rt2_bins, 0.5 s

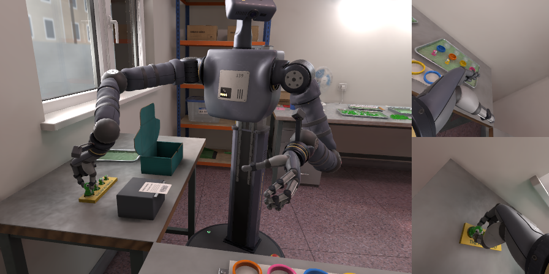R 584 -293 51, -9 -1 -100, 16 -99 -1, 9, tips 15 29 124, 16 62 126, 7 45 63, -10 43 56, -22 42 51. L 529 255 191, 68 -68 -25, -68 -72 11, 96, tips 15 12 123, 21 -106 124, 4 -106 125, -13 -107 122, -28 -104 102. Base. Camera 1069 425 467, -83 -47 -30, -50 87 2

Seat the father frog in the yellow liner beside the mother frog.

0 131 128 122 127 128 127 255 128 128 128 128 128 128 128 128 128 128 128 128 128 128 128 128 128 128 128 128 128 0 128 128 128 128 128 128 128 128 128 128 128 128 128 128 128 128 128 128
